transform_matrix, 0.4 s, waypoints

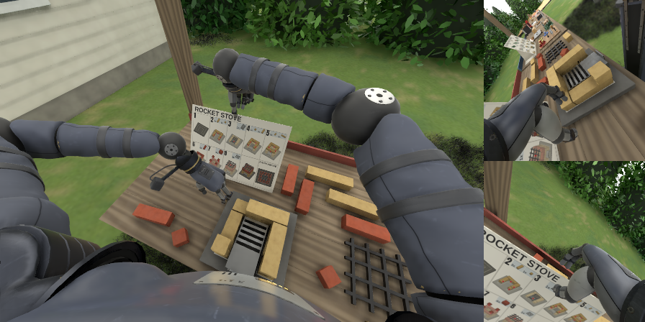R 632 137 1094, -1 0 -100, 99 -14 -1, 42, tips 15 18 124, 24 76 125, 7 76 125, -10 41 66, -21 39 60. L 337 158 951, 0 0 -100, 16 99 0, 61, tips 15 -8 125, 24 -85 126, 6 -85 126, -10 -40 66, -21 -39 59. Base. Camera 123 16 1464, 59 12 -80, 21 -98 0
right matrix: 0.136 0.991 -0.008 0.632 0.991 -0.136 0.003 0.137 0.002 -0.008 -1.000 1.094; gripper: 0.042; thumb: 0.015 0.018 0.124; index: 0.024 0.076 0.125; middle: 0.007 0.076 0.125; ring: -0.010 0.041 0.066; little: -0.021 0.039 0.060
left matrix: -0.987 0.161 0.003 0.337 0.161 0.987 0.004 0.158 -0.003 0.005 -1.000 0.951; gripper: 0.061; thumb: 0.015 -0.008 0.125; index: 0.024 -0.085 0.126; middle: 0.006 -0.085 0.126; ring: -0.010 -0.040 0.066; little: -0.021 -0.039 0.059
base: 0.000 0.000 0.000

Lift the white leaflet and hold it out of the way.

right matrix: 0.136 0.991 -0.007 0.632 0.991 -0.136 0.002 0.137 0.001 -0.007 -1.000 1.053; thumb: 0.015 0.019 0.124; index: 0.024 0.075 0.125; middle: 0.007 0.075 0.125
left matrix: -0.987 0.161 0.003 0.338 0.161 0.987 0.004 0.158 -0.002 0.005 -1.000 0.951; little: -0.022 -0.039 0.059
